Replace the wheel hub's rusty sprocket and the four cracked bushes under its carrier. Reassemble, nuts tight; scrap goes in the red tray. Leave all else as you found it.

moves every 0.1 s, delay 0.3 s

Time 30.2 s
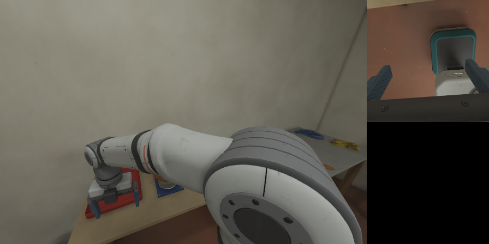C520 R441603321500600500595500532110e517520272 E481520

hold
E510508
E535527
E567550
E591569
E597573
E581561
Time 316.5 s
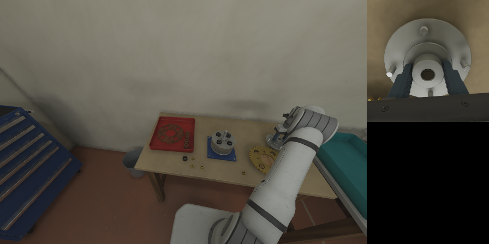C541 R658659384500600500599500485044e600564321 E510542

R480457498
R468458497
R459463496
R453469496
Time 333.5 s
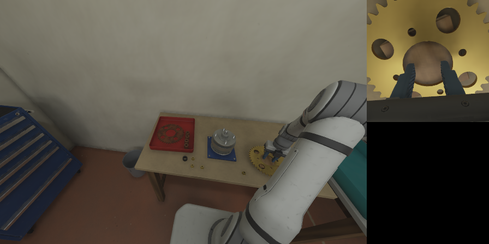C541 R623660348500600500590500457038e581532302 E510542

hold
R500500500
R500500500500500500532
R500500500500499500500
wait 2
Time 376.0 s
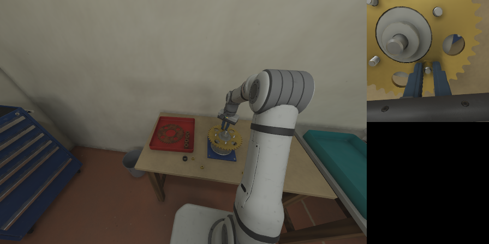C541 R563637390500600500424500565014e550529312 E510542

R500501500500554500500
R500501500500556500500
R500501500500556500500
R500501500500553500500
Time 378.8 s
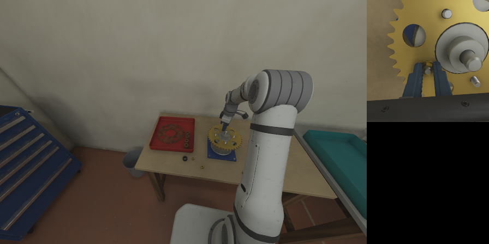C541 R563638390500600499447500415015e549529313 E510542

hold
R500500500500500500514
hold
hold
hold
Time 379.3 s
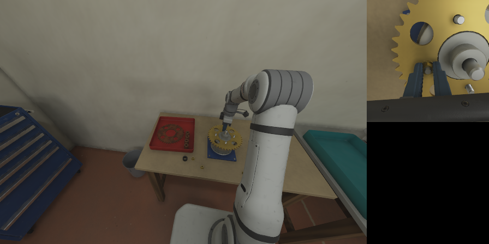C541 R563638390500600499467500405014e549529313 E510542

hold
hold
hold
hold
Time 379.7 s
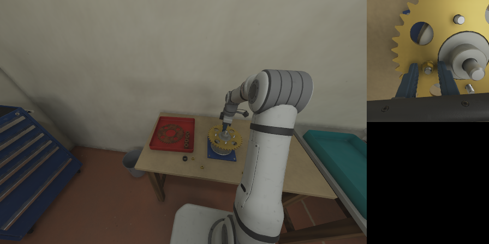C541 R563638390500600499468500405028e549529313 E510542

R500488499500498500500
R499476499500494500500
R493467495500485500500
R485467489500477500500
R473478481500473500500
R463493475500471500500
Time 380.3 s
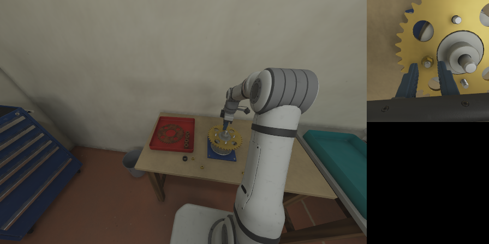C541 R562631389500600500474500403028e549528311 E510542

R458508472500469500500
R458518472500468500500
R459523472500467500500
R459525472499467500500
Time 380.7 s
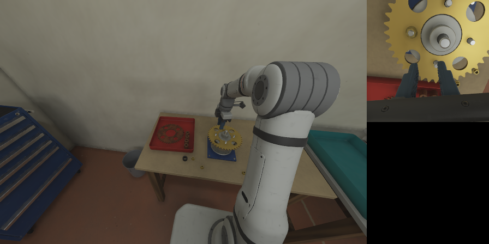C541 R550624381501600500515500401028e544522301 E510542

R459526472499467501500
R460528473500467501500
R462531475500468500500
R465535476500468500500
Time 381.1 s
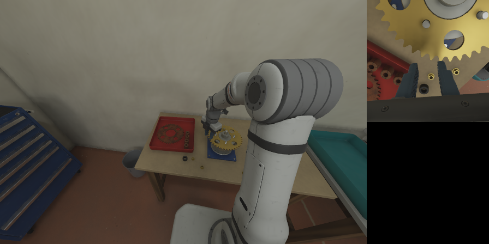C541 R532634369501600500560499420028e537519295 E510542

R472540481499468501500
R480542486499471501500
R489536493500479500500
R495525497500487500500
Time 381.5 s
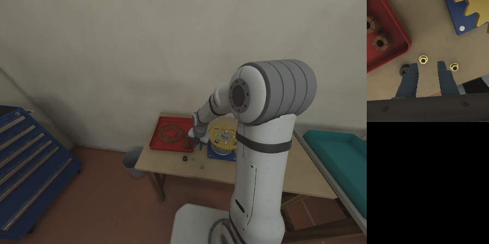C541 R516649358501600500590500457028e531520297 E510542

R499513499500494501500
hold
R501500500500500500500
hold
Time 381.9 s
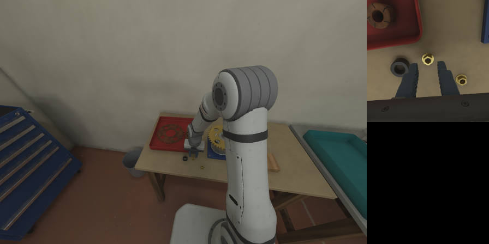C541 R512662355500600500599500484028e526525306 E510542

hold
R500508500
R500516500
R499517500
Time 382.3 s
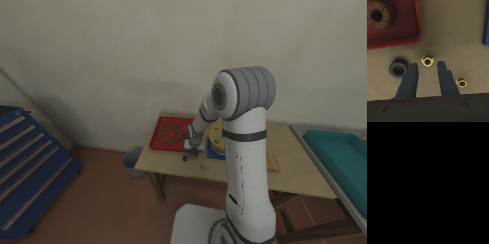C541 R512663355500600500599500485028e526526307 E510542

R500513500
R500507500
hold
hold
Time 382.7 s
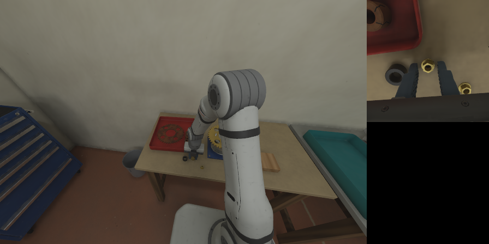C541 R512668355500600500599500485028e524528311 E510542

hold
R500499500500500500472
hold
hold
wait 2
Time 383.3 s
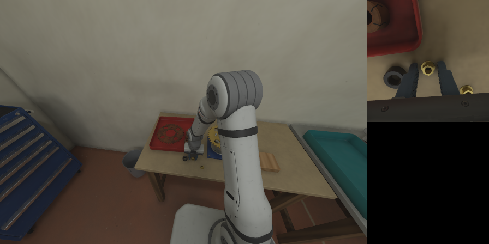C541 R512670355500600500599500485028e524529312 E510542

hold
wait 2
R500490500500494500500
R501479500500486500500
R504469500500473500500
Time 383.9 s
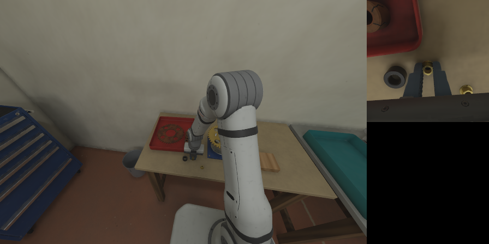C541 R512669355500600500599500485014e524529312 E510542

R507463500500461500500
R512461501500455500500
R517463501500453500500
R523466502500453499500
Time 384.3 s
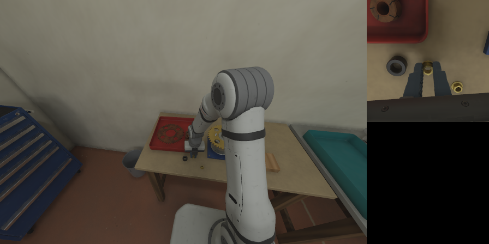C541 R512664355500600500600500499014e526525306 E510542

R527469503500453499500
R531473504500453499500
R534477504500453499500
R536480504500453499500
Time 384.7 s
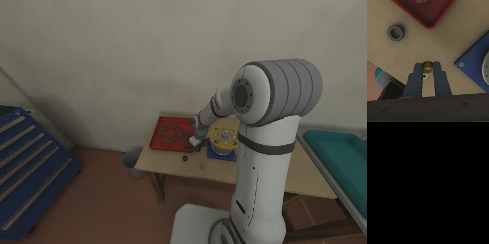C541 R520646356500600500574500568014e532519294 E510542

R537482503500453500500
R538483504500452500500
R538484504500453499500
R536487504500455499500
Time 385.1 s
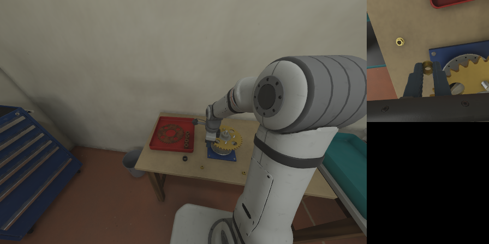C541 R534635358500600500513500599014e538516287 E510542

R534492503500458499500
R524501502500468499500
R513508501500479499500
R505508501500489500500
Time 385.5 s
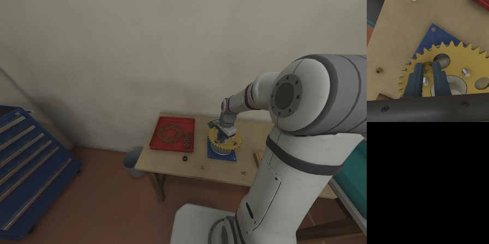C541 R548629359500600500455500589014e542515285 E510542

hold
hold
hold
hold
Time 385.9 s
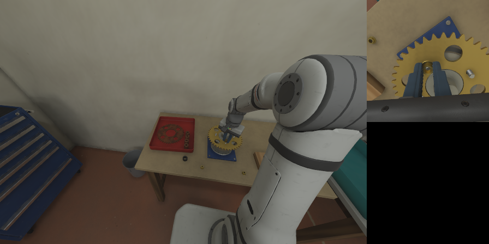C541 R557631360500600500422500562014e545516287 E510542

R501501502
R503502503
R503502504
R503503504
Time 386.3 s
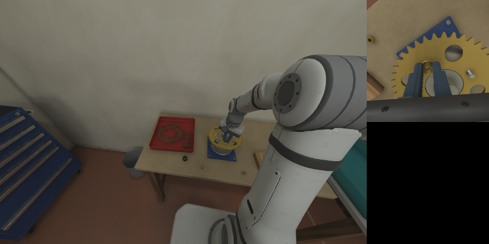C541 R557631360500600500421500562014e545516287 E510542

R502504503
R502504503
R501504502
R501505500
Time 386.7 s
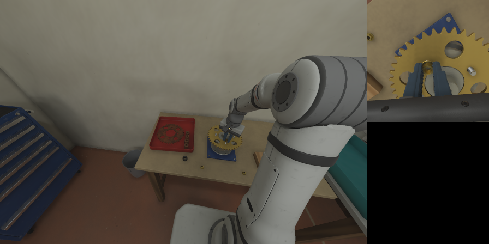C541 R558632362500600500422500562014e545517289 E510542

R500505500
R500505500
R500505500
R500505500
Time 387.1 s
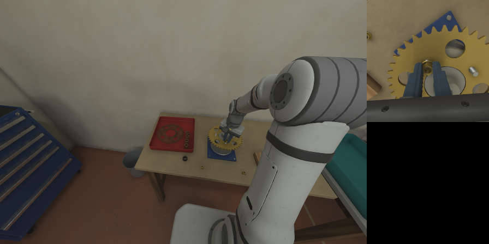C541 R559634362500600500422500562014e546517291 E510542

R500505500
R500505500
R500507500
R500500500
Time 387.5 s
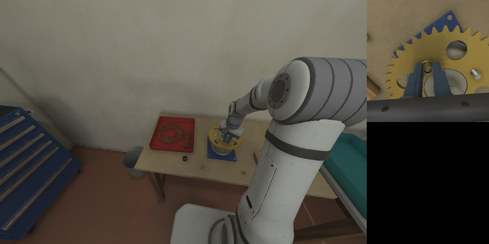C541 R559636362500600500422500562014e546518292 E510542

hold
hold
hold
hold
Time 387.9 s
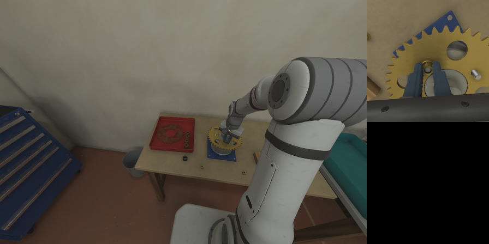C541 R559636362500600500422500562014e546518292 E510542

hold
R500501500500524500500
R500501500500548500500
R500501500500558500500
R500501500500559500500
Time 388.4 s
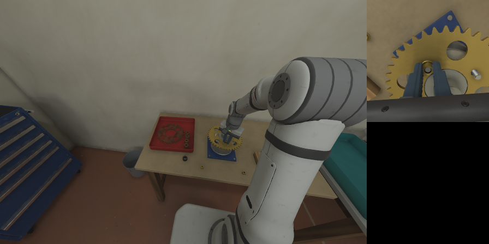C541 R559636362500600500424500565014e546518292 E510542

R500501500500560500500
R500501500500560500500
R500501500500560500500
R500501500500559500500
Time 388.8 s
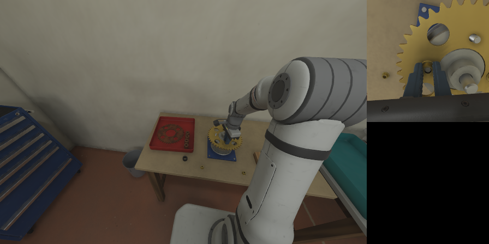C541 R559636362500600500498500600014e546518292 E510542

R500501500500559500500
R500501500500560500500
R500501500500560500500
R500501500500559500500
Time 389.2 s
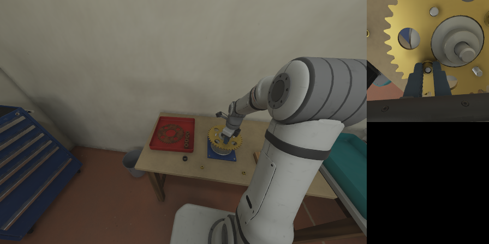C541 R559636362500600500568500574014e546518292 E510542

R500501500500559500500
R500501500500560500500
R500501500501560500500
R500501500501560500500
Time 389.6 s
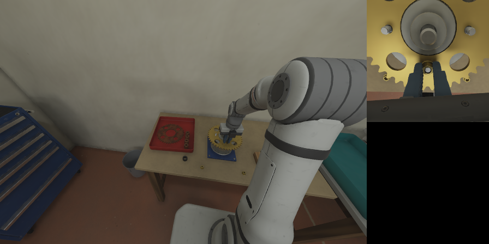C541 R559636363500600500599500485014e546518292 E510542

R500501500500559500500
R500501500500559500500
R499501500500560500500
R499501500500560500500
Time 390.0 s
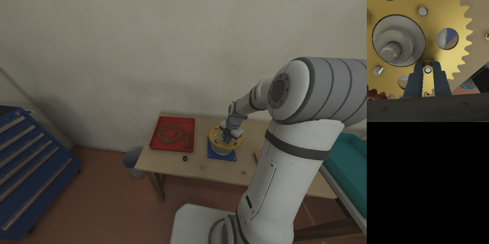C541 R559636363500600500560500420014e546518292 E510542

R499501500501559500500
R499501500501559500500
R499501500500560501500
R499501500500556501500
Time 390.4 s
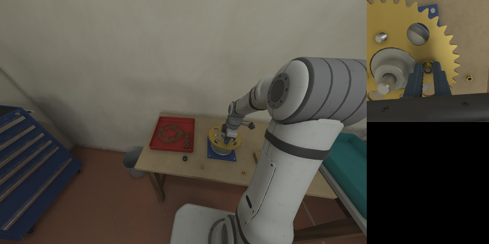C541 R559636362500600500468500405014e546518292 E510542

R499501500501535500500
R499501500501513500500
hold
hold
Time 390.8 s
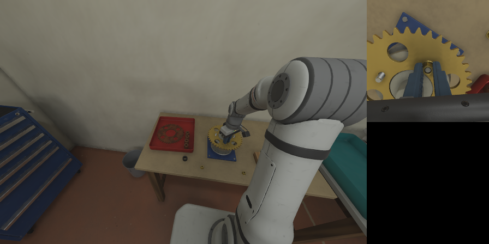C541 R559636362500600500409500458014e546518292 E510542

R500500500
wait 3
R500500500500500500510
R500501500500499500500
R500501500500497500500
R500501500500493500500
R500499500500483500500
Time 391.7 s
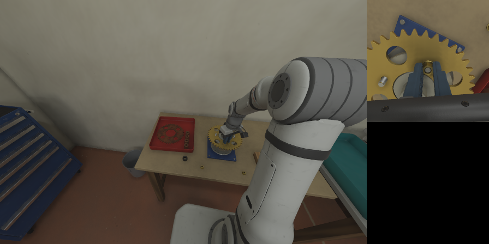C541 R559636362500600500407500463014e546518292 E510542

R500499500500470500500
R500499500500456500500
R500499500500446500500
R500499500500441500500
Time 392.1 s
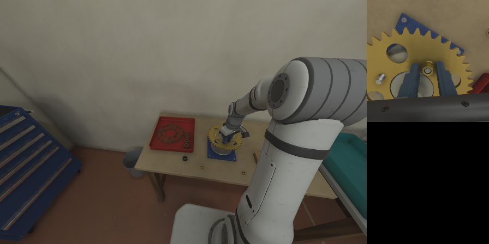C541 R559637362500600500413500451024e546518292 E510542

R500500500500439500500
R500500500500439500500
R500500500500439500500
R500500500500439499500
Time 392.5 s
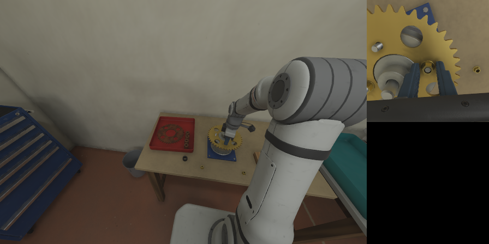C541 R559636362500600500469500405024e546518292 E510542

R500500500500440499500
R499500500500440500500
R500500500499439500500
R500500500500439499500
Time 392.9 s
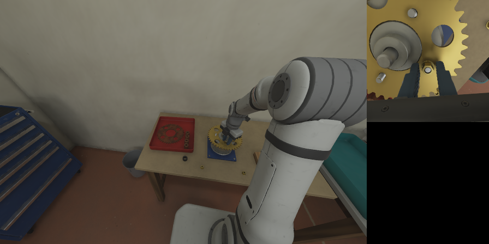C541 R559636362500600500556500417024e546518292 E510542

R500500500500439500500
R500499499500440500500
R500500500500440500500
R500500500500439499500
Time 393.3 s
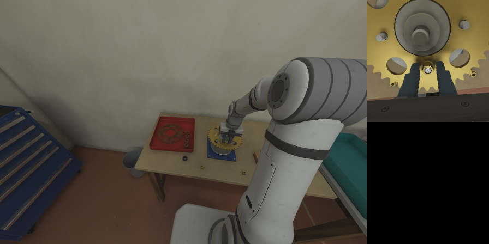C541 R559637362500600500600500492024e546518292 E510542

R500500500500439499500
R500500500500439500500
R500500500500440500500
R500500500500440499500
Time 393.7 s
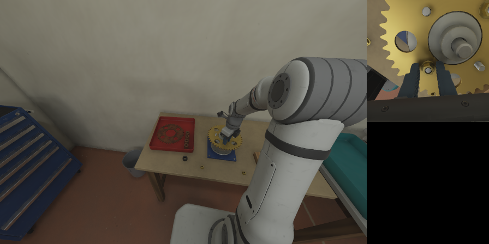C541 R559636362500600500569500572024e546518292 E510542

R500499499500439499500
R500499499500439500500
R500500500500444500500
R500500500500464500500
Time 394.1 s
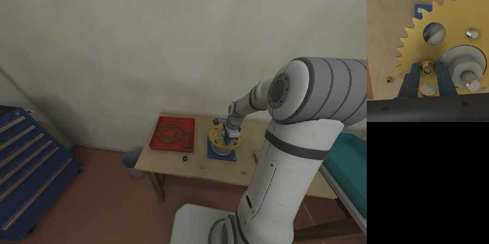C541 R559637362500600500487500599024e546518292 E510542

hold
R500500500500498500500
hold
hold
